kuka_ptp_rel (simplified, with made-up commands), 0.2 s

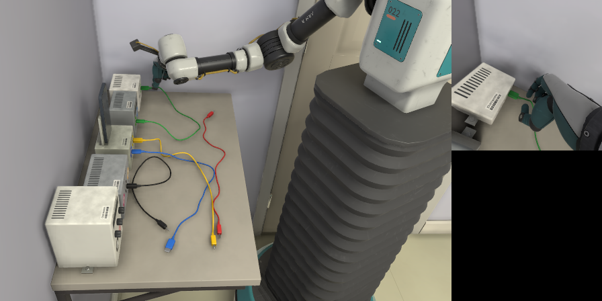R joints 7 35 81 -5 -91 114, 381 -587 65, 21 -10 -97, -42 -91 0, 7, tips 18 31 107, 18 62 108, 6 44 70, -10 41 62, -21 39 58. Torso joints 457. Base. Camera 797 494 786, -42 -63 -65, -87 49 9

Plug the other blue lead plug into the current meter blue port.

PTP_REL {A1 -7.60, A2 0.69, A3 9.83, A4 -1.00, A5 3.06, A6 3.20}
GRIP(9.6)
SET_middle({middle_x 0.0, middle_y -0.6, middle_z 2.9})
SET_ring({ring_x 0.1, ring_y 0.0, ring_z 1.6})
